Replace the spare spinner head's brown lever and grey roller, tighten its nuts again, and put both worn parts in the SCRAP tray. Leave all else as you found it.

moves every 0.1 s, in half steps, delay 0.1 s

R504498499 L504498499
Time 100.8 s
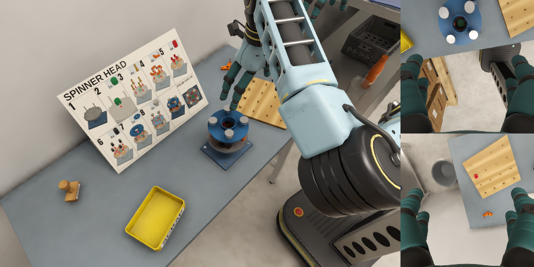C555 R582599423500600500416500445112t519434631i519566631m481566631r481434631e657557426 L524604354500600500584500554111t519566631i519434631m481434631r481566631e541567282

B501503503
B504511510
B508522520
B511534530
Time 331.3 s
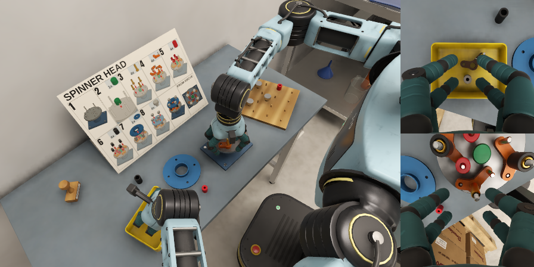C555 R510648345500600503599500515046t519469631i519531631m481531631r481469631e557594405 L459659300457587524548500588024t518520631i519480631m481480631r481520631e504597215

R504442501e500470498
R504464501e500480498
Re500490498
hold
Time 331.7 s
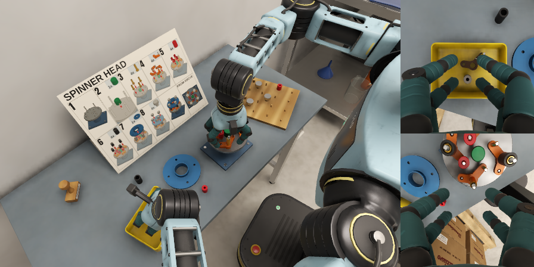C555 R510640345500600503599500515046t519469631i519531631m481531631r481469631e557590404 L459659300457587524548500588024t518520631i519480631m481480631r481520631e504597215

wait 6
R502500502
hold
hold
R512500512502514502500t500511500i500489500m500489500r500511500
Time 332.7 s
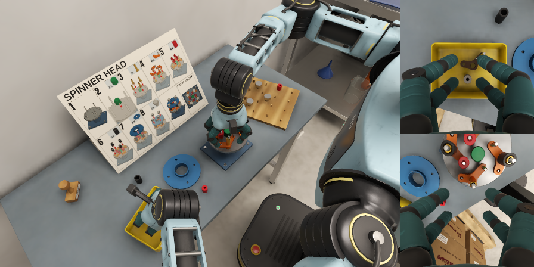C555 R510640346500600503599500515046t519469631i519531631m481531631r481469631e557590404 L459659300457587524548500588024t518520631i519480631m481480631r481520631e504597215

R523500528504534501500t500503500i500495499m500495499r500505499
R542498556510566500500t500503500i500496500m500496500r500504500
R559498581516594497500t500505500i500495500m500495500r500505500
R573496605519618495500t500505500e555482561
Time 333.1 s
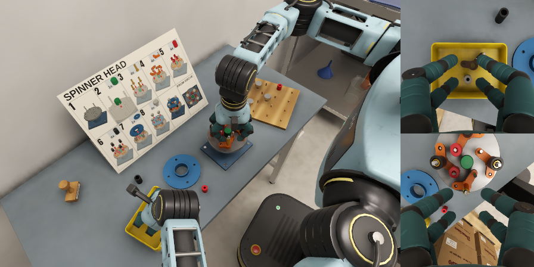C555 R515640352501600507599500488034t519475631i519525631m481525631r481475631e561589409 L459659300457587524548500588024t518520631i519480631m481480631r481520631e504597215

R582498622521632490500t500505500i500495500m500495500
R588504631522640486500t500503499i500495499m500495499r500505499
R591514637519644480500t500507498i500490497m500489497r500511497
R593528640516644477500t500501500i500499500m500499500r500501500
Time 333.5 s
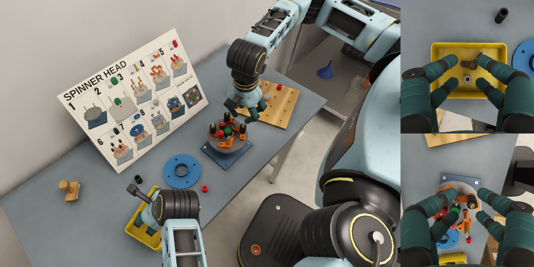C555 R526641369511599512574500433024t519480631i519520631m481520631r481480631e569588418 L459659300457587524548500588024t518520631i519480631m481480631r481520631e504597215

R598538643512644476500t500499501m500502501e618520571
R602548645508644474500r500495501e638524568
R608554646501646473500e654528559
R612558645497646472500e668532546
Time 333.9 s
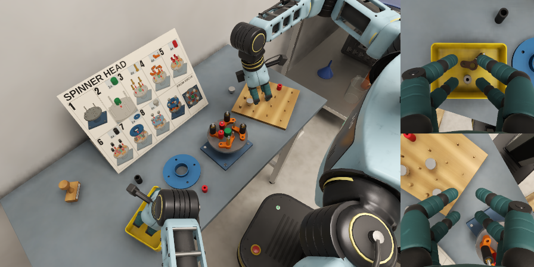C555 R541646390529596501506499400022t519481631i519519631m481519631r481481631e587591429 L459659300457587524548500587024t518520631i519480631m481480631r481520631e504597215

R618558644491644473500i500501500e673528529
R619556638490640477500
R615552626488630480500
R597542601489606486500
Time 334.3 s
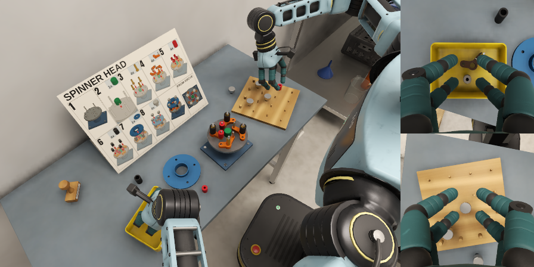C555 R561656414530590468428499430023t519480631i519520631m481520631r481480631e620596434 L459659301457587524548500587024t518520631i519480631m481480631r481520631e504597215

R573532573490580490500
R544518543495548495500
R522508521 L500500498
hold
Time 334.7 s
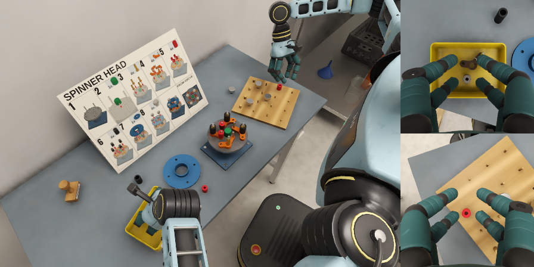C555 R570660423520587455409500459023t519480631i519520631m481520631r481480631e632597432 L459659301457587524548500588024t518520631i519480631m481480631r481520631e504597215

hold
R502500500
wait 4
R499498496
hold
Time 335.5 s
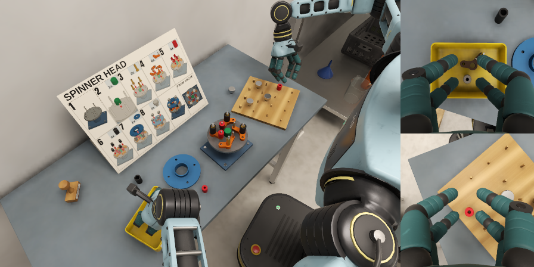C555 R570660423520587455408500460023t519480631i519520631m481520631r481480631e633597432 L459659301457587524548500588024t518520631i519480631m481480631r481520631e504597215

hold
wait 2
R502504500
R500510498
R500526498
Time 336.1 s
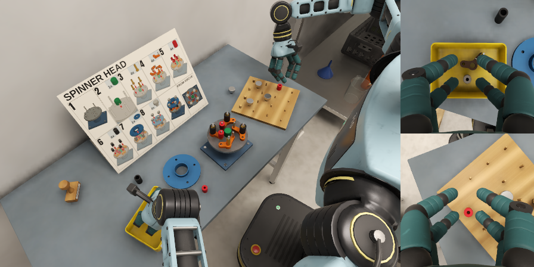C555 R570661423520587455408500460023t519480631i519520631m481520631r481480631e633597432 L459659301457587524548500588024t518520631i519480631m481480631r481520631e504597215

R500540498
R500550498
R500554498
R500544498
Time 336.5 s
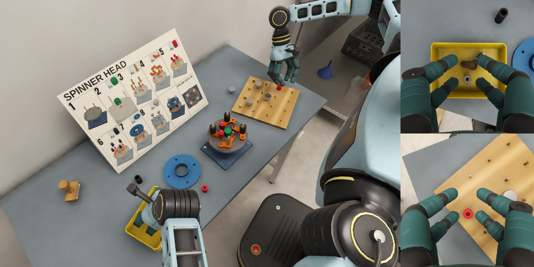C555 R570667423520587455408500460023t519480631i519520631m481520631r481480631e631599433 L459659301457587524548500588024t518520631i519480631m481480631r481520631e504597215

R502530498
R502516500
hold
R502502500
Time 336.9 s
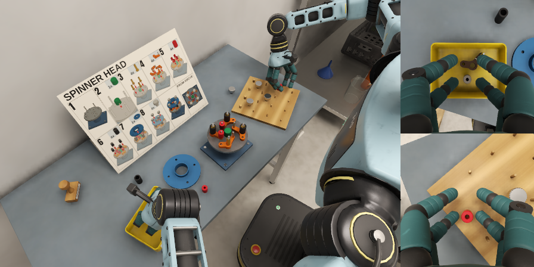C555 R569671422520587455408500460023t519480631i519520631m481520631r481480631e630600433 L459659301457587524548500588024t518520631i519480631m481480631r481520631e504597215

hold
hold
Rt500505500i500495500m500494500r500505500
hold
Rt500505500
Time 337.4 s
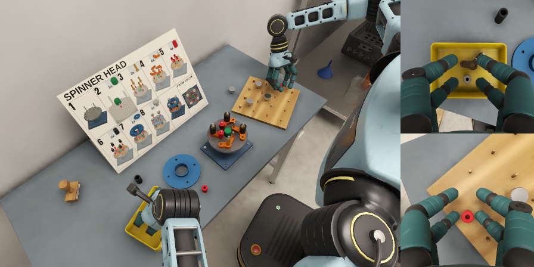C555 R570672422520587455408500460017t519484631i519517631m481517631r481483631e630600433 L459659301457587524548500588024t518520631i519480631m481480631r481520631e504597215

Rt500506500i500495500m500494500r500505500
Rt500505500i500495500m500499499r500499500
Rt500506500r500499500
Rt500506500i500495500m500500499
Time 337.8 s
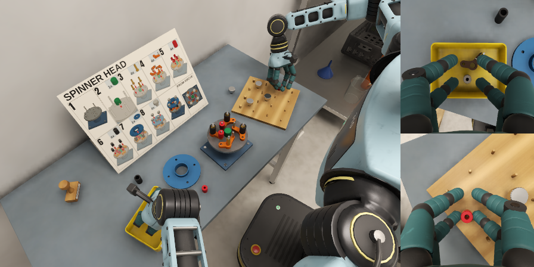C555 R570672422520587455408500460006t519490631i519512631m481515631r481483631e630600433 L459659301457587524548500588024t518520631i519480631m481480631r481520631e504597215

Rt500506500i500495500
Ri500495500r500501500
Ri500495500
Rt500502499i500498499m500498499r500503499
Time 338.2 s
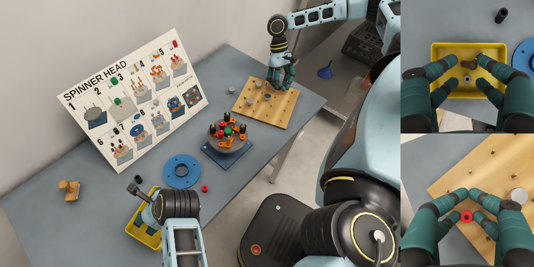C555 R570672422520587455408500460000t519494632i519508631m481515631r481483631e630600433 L459659301457587524548500588024t518520631i519480631m481480631r481520631e504597215

Rt500506497i500493496m500491497r500509497
Rt500504498i500496497m500494498r500506498
Ri500495498
R502494498
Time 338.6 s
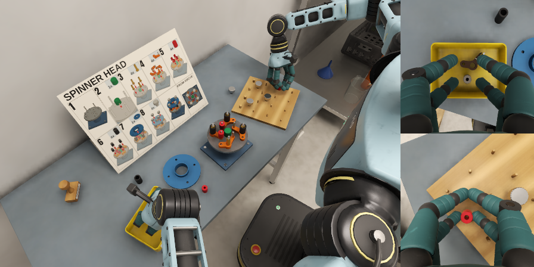C555 R570672422520587455408500460000t519495631i519508631m481514631r481484631e630600433 L459659301457587524548500588024t518520631i519480631m481480631r481520631e504597215

R502488500
R502476500
R500466498
R493452495500506500500i500496498
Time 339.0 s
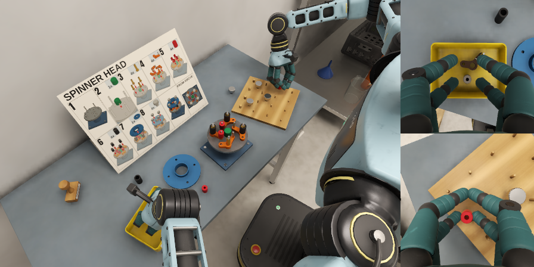C555 R570669422520587455408500460000t519495631i519508631m481514631r481484631e631599433 L459659301457587524548500588024t518520631i519480631m481480631r481520631e504597215

R484440489500516500500
R459434477500538500500
R434436461498560500500e496484503
R409438443498582500500e492484503
